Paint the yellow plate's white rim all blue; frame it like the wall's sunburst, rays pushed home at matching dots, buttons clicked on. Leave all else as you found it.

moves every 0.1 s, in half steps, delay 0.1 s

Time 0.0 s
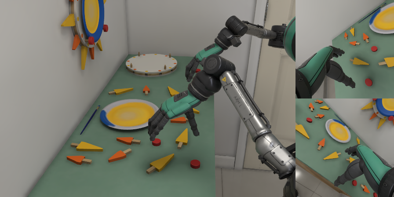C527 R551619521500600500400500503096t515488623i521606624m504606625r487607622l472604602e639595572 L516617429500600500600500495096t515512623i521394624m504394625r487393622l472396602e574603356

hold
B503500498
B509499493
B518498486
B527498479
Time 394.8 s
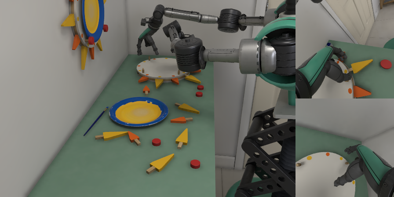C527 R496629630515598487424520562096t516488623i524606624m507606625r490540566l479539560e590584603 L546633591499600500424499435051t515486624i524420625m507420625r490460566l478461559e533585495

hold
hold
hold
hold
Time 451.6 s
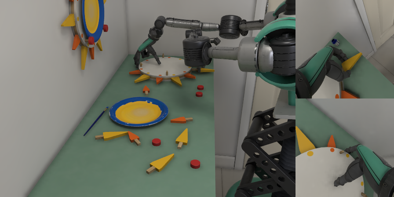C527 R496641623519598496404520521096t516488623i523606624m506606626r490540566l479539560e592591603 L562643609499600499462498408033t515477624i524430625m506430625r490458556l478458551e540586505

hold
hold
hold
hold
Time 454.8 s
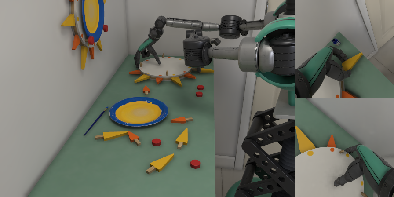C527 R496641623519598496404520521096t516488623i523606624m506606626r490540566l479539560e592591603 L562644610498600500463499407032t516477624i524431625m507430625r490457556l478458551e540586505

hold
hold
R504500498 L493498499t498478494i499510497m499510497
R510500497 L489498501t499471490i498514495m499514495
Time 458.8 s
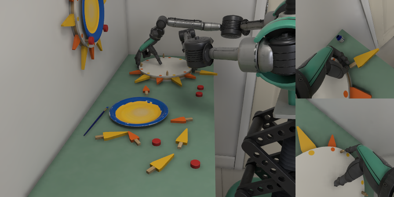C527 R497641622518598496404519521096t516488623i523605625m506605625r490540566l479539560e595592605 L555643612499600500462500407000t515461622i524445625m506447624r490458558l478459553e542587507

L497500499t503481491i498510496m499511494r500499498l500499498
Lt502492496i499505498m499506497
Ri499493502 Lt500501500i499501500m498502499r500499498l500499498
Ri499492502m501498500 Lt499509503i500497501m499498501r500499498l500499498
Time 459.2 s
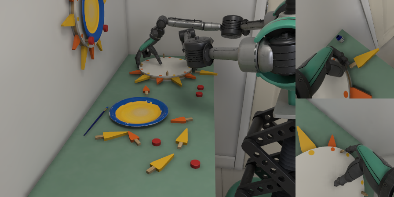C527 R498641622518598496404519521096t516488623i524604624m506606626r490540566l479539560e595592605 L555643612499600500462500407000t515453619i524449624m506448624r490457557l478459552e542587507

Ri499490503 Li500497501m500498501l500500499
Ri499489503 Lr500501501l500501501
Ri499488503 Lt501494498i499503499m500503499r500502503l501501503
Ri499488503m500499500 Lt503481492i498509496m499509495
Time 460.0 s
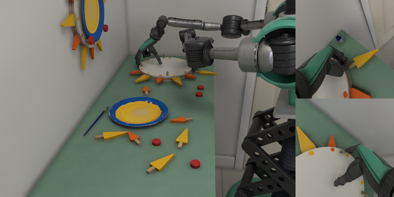C527 R497641622518598496404519521096t516488623i524603625m507605626r490540566l479539560e595592605 L555643612500600500462500407000t515451619i524449624m504448623r490458558l479459553e542587507

Rm500500499 Lt500510503i500497501m502498501l500499498
Li500498501r500499500l501500500
Rm499500500 Lr500500502l501501502
Rm500501500 Lt500501501i500501500m500501500r500501504l501502503
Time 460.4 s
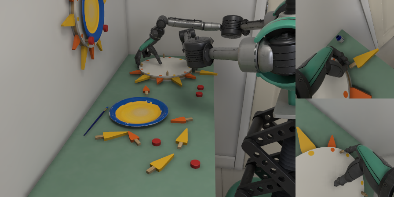C527 R497641622518598496404519521096t516488623i524603625m507605625r490540566l479539560e595592605 L555643612499600500462500407000t515458621i524446625m506447624r490457555l478458550e542587507

Lt501487495i499507497m499506497l500501503
Lt503476490i497512495m499511494r500501501l500500501
Lt503477489i497512495m499512494r500499498l500499499
Lt502486494i498508497m499509496l500499498
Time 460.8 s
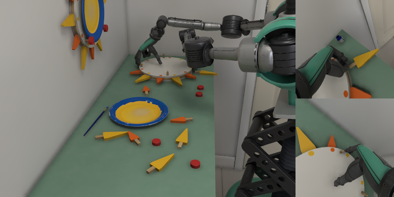C527 R497641622518598496404519521096t516488623i524603625m507606625r490540566l479539560e595592605 L555643612499600500462500407000t515454620i524448624m506447624r490458559l478459554e542587507

Lt501496498i499504498m499505498r500499497
Lt500504501i499500500m499501500l500499498
Lt500508503i500498501m500499501r499499498
R503502501 L497496499t500508502i501497501m500497501r499500499
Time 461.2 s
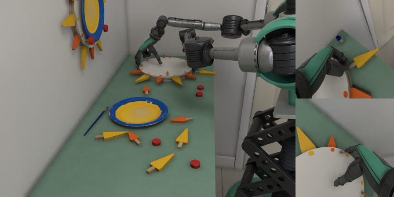C527 R497641622518598496404519521096t516488623i524603625m507606625r490540566l479539560e595592605 L555643612499600500462500407000t515454620i524448624m506448624r490457556l478458551e542587507

R501502502 L503488496500504500500t499516503i502488502m501488502r500502502l501502502
L510480493500508500500t499524502i501478501m501478501r500501505l501503506
L522476487500512500500t500525501i500478500m500480500r500502509
L531476482498512501500i499483499m500483499r500501508
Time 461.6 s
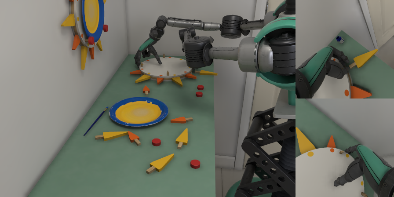C527 R497641622518598496404519521096t516488623i523600626m507606625r490540566l479539560e594592605 L556642611499600500460500408018t514470624i525437626m506437626r490459558l479460553e542587506

L535476481498512501500t501508500
Ri499494501 L533476481498512501500m500496500l500500502
L531478482500512500500i499499500r500500501
R502500499i499496500 L522484487499510498500
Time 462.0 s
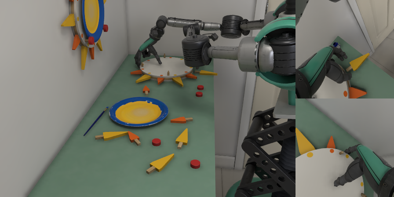C527 R497641623518598496404519521096t516488623i523598627m507606625r490540566l479539560e595592605 L562637608499600499452499412052t515487624i524420626m506420625r490460565l479461557e540585505

L513492491l500500502
Ri500498500 L505496497
Ri500497501 Ll501500501
Ri500498501
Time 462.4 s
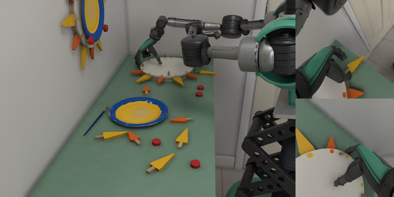C527 R497641623518598496404519522096t516488623i523596626m507606625r490540566l479539560e594592605 L565635606499600499449499414052t515487624i523420626m506420626r490460566l478461559e539585504

Ri500497501
hold
Ri500498500
R503498501i500499500
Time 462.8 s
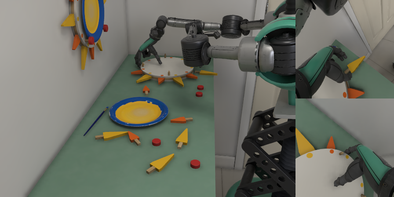C527 R497641623518598496404519521096t516488623i523596627m507606625r490540566l479539560e594592605 L565635606499600499449499414052t515487624i523420626m506420626r490460566l479461559e539585504

hold
Ri501500500
hold
hold
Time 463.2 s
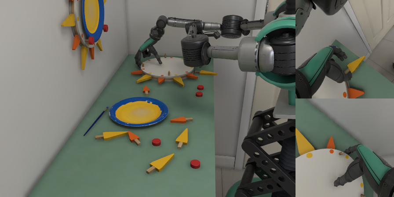C527 R497641623519598496404519521096t516488623i523596627m507606625r490540566l479539560e595592605 L565635606499600499449499414052t515487624i523420626m506420626r490460566l479461559e539585504

hold
hold
Ri499500500
hold
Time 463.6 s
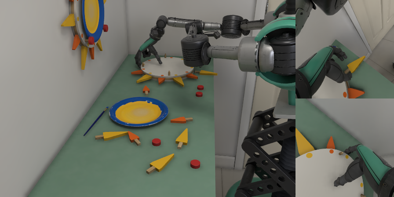C527 R498641623519598496404519521096t516488623i524596626m507606625r490540566l479539560e595592605 L565635606499600499449499414052t515487624i523420626m506420626r490460566l479461559e539585504

hold
Ri500507498
Ri501508498
Ri501508498
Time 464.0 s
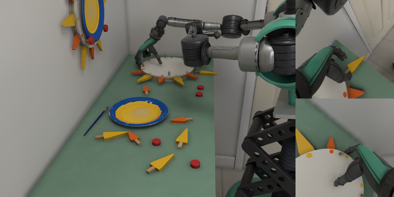C527 R498641623519598496404519521096t516488623i523598626m507606625r490540566l479539560e595592605 L565635606499600499449499414052t515487624i523420626m506420626r490460566l479461559e539585504

hold
hold
hold
hold
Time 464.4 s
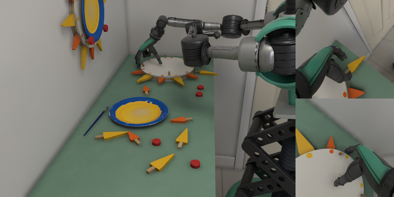C527 R498641623519598496404519521096t516488623i524606624m507606625r490540566l479539560e595592605 L565635606499600499449499414052t515487624i523420626m506420626r490460566l479461559e539585504

hold
hold
hold
hold
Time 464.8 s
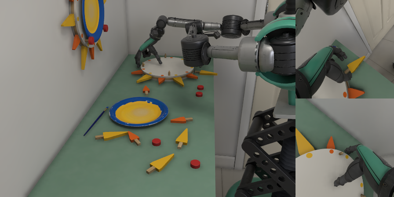C527 R498641623519598496404519521096t516488623i524606624m507606625r490540566l479539560e595592605 L565635606499600499449499414052t515487624i523420626m506420626r490460566l479461559e539585504

hold
hold
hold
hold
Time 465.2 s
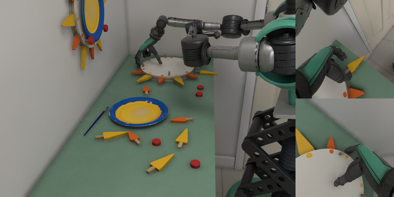C527 R498641623519598496404519521096t516488623i524606624m507606625r490540566l479539560e595592605 L565635606499600499449499414052t515487624i523420626m506420626r490460566l479461559e539585504

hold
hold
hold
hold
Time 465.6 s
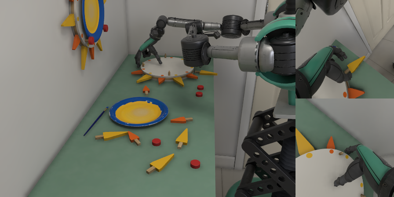C527 R498641623519598496404519521096t516488623i524606624m507606625r490540566l479539560e595592605 L565635606499600499449499414052t515487624i523420626m506420626r490460566l479461559e539585504

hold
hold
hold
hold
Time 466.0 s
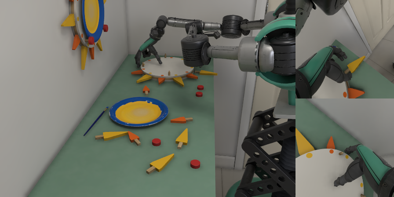C527 R498641623519598496404519521096t516488623i524606624m507606625r490540566l479539560e595592605 L565635606499600499449499414052t515487624i523420626m506420626r490460566l479461559e539585504

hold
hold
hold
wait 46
R504500500 L502522499500502500500
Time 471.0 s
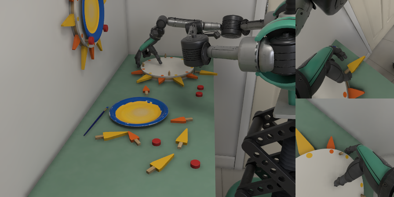C527 R498641623519598496404519521096t516488623i524606624m507606625r490540566l479539560e595592605 L565635606499600499449499414052t515487624i523420626m506420626r490460566l479461559e539585504

R509500500 L503542501e505514502
R512500503499502498500 L503548501
R512500503 L500536500
L501530497
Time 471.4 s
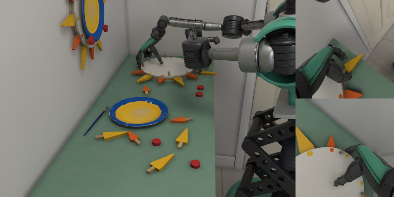C527 R499641623519598495404520522096t516488623i524606624m507606625r490540566l479539560e596592606 L565642606500600499448499415052t515487624i523420626m506420626r490460566l479461559e540587504

L501526497
L500516500
hold
R500498500
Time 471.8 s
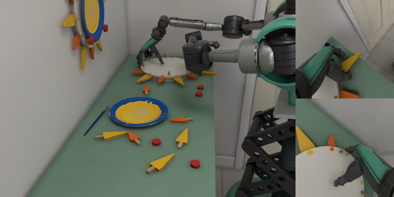C527 R500641623519598495405520522096t516488623i524606624m507606625r490540566l479539560e597593607 L565646606500600499448499415051t515487624i523420626m506421625r490460566l479461559e541589504

hold
Lm500499500
hold
Lt500494500i500506500m500505500
Lt500489500i500511500m500511500
Lt500488500i500512500m500512500
Lt500489500i500513500m500512500
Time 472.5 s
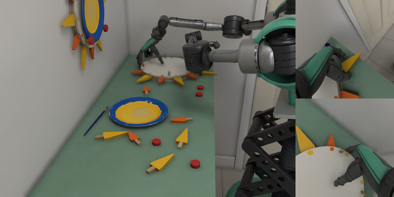C527 R500641623519598495405520522096t516488623i524606624m507606625r490540566l479539560e597592607 L565646606500600500448499415043t515482624i524423626m506425625r490460566l479461559e541590504

Lt500502500i500507500m500499500
Lt500498499i500502499m500502499
Lt501492498i499502498m500503498r500500499l500500499
Lt501487497i499504498m500506498r500500497l500500497
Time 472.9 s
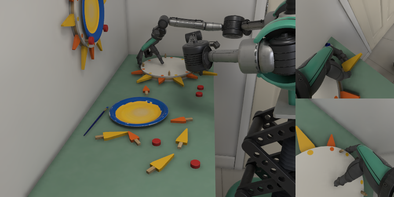C527 R500641623519598495405520522096t516488623i524606624m507606625r490540566l479539560e597592607 L566646606500600500448500415035t515480625i524431626m506430626r490460566l479461559e541590504

L499498498498496501500t501487498i499505499
L499488498500488500500t501488498r500500497
L501482502500480500500i499506499r500500497l501499498
L503482505500478500500m500506498l501499498
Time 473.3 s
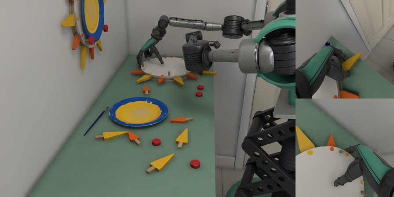C527 R500641623519598495405520522096t516488623i524606624m507606625r490540566l479539560e597592607 L565646606500600499451499413033t515478624i524430625m506430625r490460563l479461557e540589504

L506488508500484500500r500500497l501499498
Lr500500497l500500498
hold
Lr500499497l500500498
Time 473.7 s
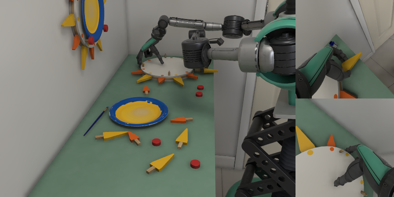C527 R500641623519598495405520522096t516488623i524606624m507606625r490540566l479539560e597592607 L566643607500600499461499408033t515478624i523431625m506430625r490460560l479460554e539587504

hold
hold
Lr500499499l500499499
hold
hold
Lr499499499l500499499
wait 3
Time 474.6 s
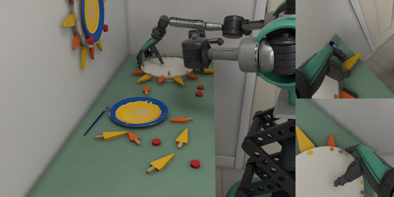C527 R500641623519598495405520522096t516488623i524606624m507606625r490540566l479539560e597592607 L566643607500600499461499408033t515478624i523431625m506430625r490458556l478458551e539587504

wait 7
L498502505
L495504509t500487497m499507498r500499500
L495504509t500486497i500507499
L495502504
L495500503m500507498
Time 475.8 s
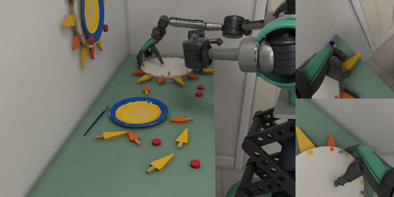C527 R500641623519598495405520522096t516488623i524606624m507606625r490540566l479539560e597592607 L565644609500600499461499408032t515478624i524431625m506430625r490457556l478458551e540587505

L494500501t501486497
L492500502
L492500502
L494498501
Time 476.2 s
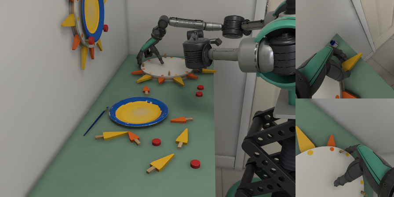C527 R500641623519598495405520522096t516488623i524606624m507606625r490540566l479539560e597592607 L564644609500600499461499408032t515478624i524431626m506430625r490457556l478458551e541588505

hold
hold
hold
hold
hold
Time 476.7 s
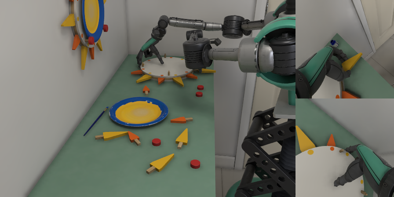C527 R500641623519598495405520522096t516488623i524607624m507607625r490540566l479539560e597592607 L563644609500600499461499408032t515478624i524431626m506430625r490457556l478458551e541588505

Ri500498501m500499501
hold
Rm499499501
Lt501485497i498507498m500508498
R504500498i499497501 Lt502476493i498512496m500512496l500501501
R508500498 L496500500t503470490i498515495m500515494
R510500497i500496501m500498500 L492500502
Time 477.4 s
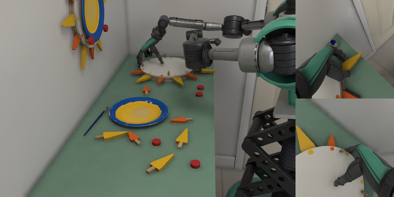C527 R500641623519598495404520522096t516488623i524607624m506607626r490540566l479539560e597592607 L563644609500600499461499408032t515477624i524431625m506430625r490457556l478458551e541588505

R511500499 L486500503t502469490i498516496m499516495l501500500
R510500497i500493502 L482500504
Rm501494501 L479500503
Ri499490503m501492501 L484500503
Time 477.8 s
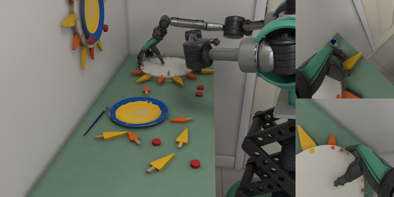C527 R501641623519598495404519522096t516488623i524611622m506611624r490540566l479539560e598593608 L562644610500600499460499408031t520477624i525431626m507431625r490457556l478459551e541588506

Ri499489503 Lt495469489i497518495
Ri499487504m500491501
Ri499485505m500490502
Ri499483505 Lt494469489
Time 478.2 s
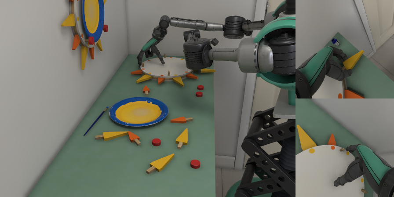C527 R501641623519598495404519522096t516488623i524609622m506610624r490540566l479539560e599593608 L561644610500600499460499408031t521477624i525430626m506432626r490457556l478458551e541588506

Ri499482505m501490502
Rm501490502 Lt493470489
Rm501490501
Rm500490501
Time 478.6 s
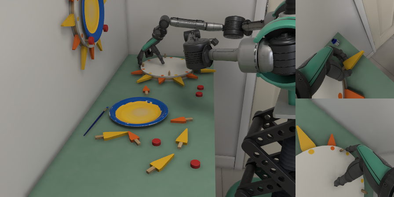C527 R501641623519598495404519522096t516488623i524607623m506608625r490540566l479539560e598593608 L561644610501600499460499408031t520477624i525430626m506431626r490457556l478458551e541588506

Rm500490501
Ri498485504
Rm500490501
Lt494470490i497517495
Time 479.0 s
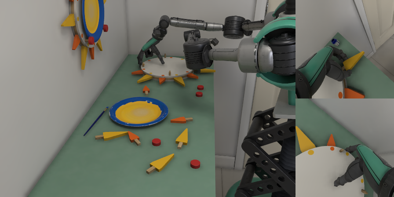C527 R501641623519598495404519522096t516488623i524606624m507607625r490540566l479539560e598593608 L561644610501600499460499408031t518477624i525430626m506431626r490457556l478458551e541588506

hold
hold
hold
hold
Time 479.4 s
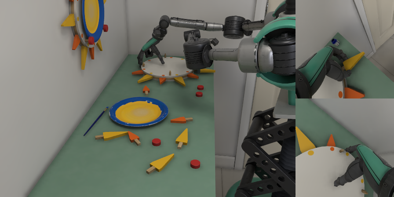C527 R501641622519598495404519522096t516488623i524606624m506606625r490540566l479539560e598593608 L561644610501600499460499408031t516477624i525430626m506430626r490457556l478458551e541588506

hold
Ri498486503
L488500499
hold
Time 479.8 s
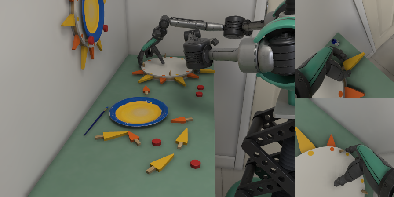C527 R501641622519598495404519522096t516488623i524605624m506606625r490540566l479539560e598593608 L561644610501600499460499408031t515477624i525431626m506430626r490457556l478458551e541588506

Rm500491501
Lt498470490m499517493
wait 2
Rm501492501
hold
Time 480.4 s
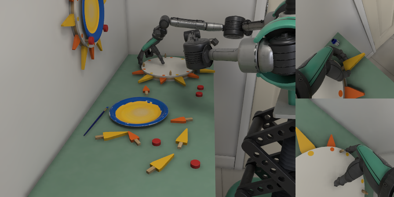C527 R501641623519598495404519522096t516488623i524605624m506606625r490540566l479539560e598593608 L561644610501600499460499408031t515477624i525431626m506430626r490457556l478458551e541588506

hold
hold
hold
hold
hold
Rm501493501
Ri499487503
hold
hold
hold
Lt499470490i497517495
hold
hold
Rm500494501
hold
hold
hold
Rm501494501
hold
hold
Lt500470490
hold
hold
hold
hold
Ri498487503m500495501
hold
hold
hold
hold
Rm501495500
hold
hold
Lt501470490m499518493
hold
Ri499487503
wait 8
R501500502m500496501 L497500499t500481495i498511497m500511496
R496500502 L502500499t500497500i500502500m500502500
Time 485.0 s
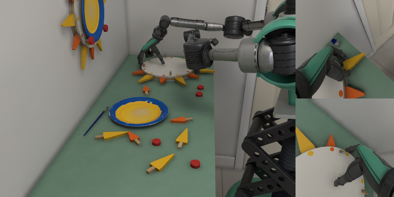C527 R501641623519598495404519522096t516488623i524605624m507606625r490540566l479539560e599593608 L561644610501600499460499408031t516477624i525431626m506430626r490457556l478458551e541588506

R496500502 L502500499t500501500i500499500m500499500
L502500499500500500500t500501500i500498500m500498500
Rm500501499 L506500495504508498500t500501500i500498500m500498500e496500495
Rm500503499 L512500492505516496500t500502500i500497500m500498500
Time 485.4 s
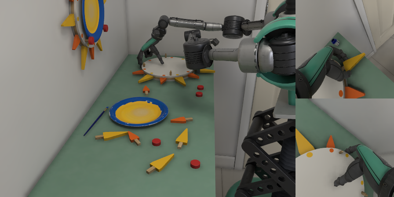C527 R500641623519598495404520522096t516488623i523600626m506602626r490540566l479539560e597593607 L561644610500600499460499408035t516479624i525429626m507428626r490457556l478458551e541588506

Rm500504499 L513498491505520493500t500503500i500497500m500497500
L512498492504518494500
L508498494503512496500t499500500i499499500m500500499r500502503l500501501
Lt500499500i499500500r500501503l501502505
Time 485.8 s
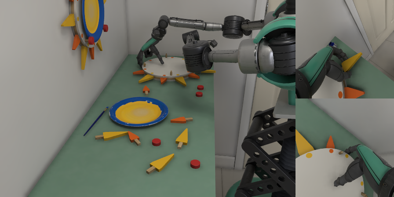C527 R500641623519598495404520522096t516488623i523598626m507606625r490540566l479539560e597593607 L564644609504600502450504413041t515481624i525426626m507425626r490457556l478458551e541590504

R502498499 Li499501500r500502507l500501504
Lt500497500i499505500m500503500r500502508l501501507
Lt500495500i500507500m500505500
Lt500495500i500507500
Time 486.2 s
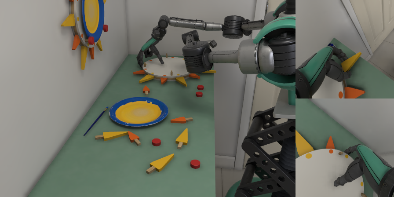C527 R500641623519598495405520522096t516488623i523596627m507606625r490540566l479539560e597593607 L564644608504600503448504415039t515480624i524427626m507426625r490459563l478460556e541591504

Ri500496501 Lt500495500i500501499m500499500
Lt500496499i499504499m499502499
Lt500491498i499505498m499504498r500499498l500500498
Ri500497500 Lt500489497i499509498m499507498r500500497
Ri500498500 Ll501500497
Ri500499500 Lt500489498r500500497
